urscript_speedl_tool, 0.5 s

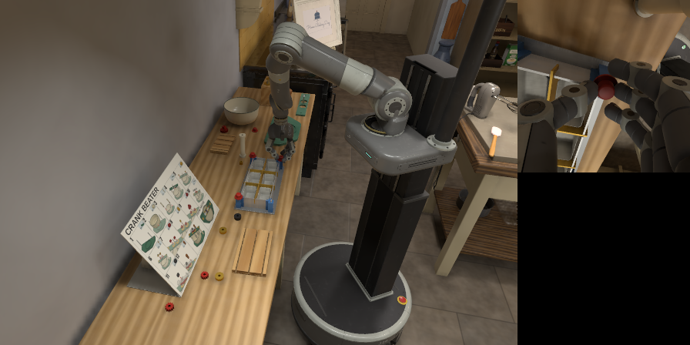R 111 955 1378, 4 100 1, 100 -4 8, 17, tips 0 -18 175, 30 13 177, 0 22 178, -30 13 176. Base. Camera 1036, 1 61 79, 100 -1 0

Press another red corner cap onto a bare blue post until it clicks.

speedl(in_tool([0.000, 0.001, 0.011, 0.00, 0.00, 0.00]), a=5)
rq_move(252)
set_thumb([0.000, 0.005, -0.006])
set_index([0.000, -0.004, -0.002])
set_middle([0.000, 0.009, 0.001])
set_ring([0.000, -0.004, -0.002])
set_base([0.000, 0.000, 0.000])
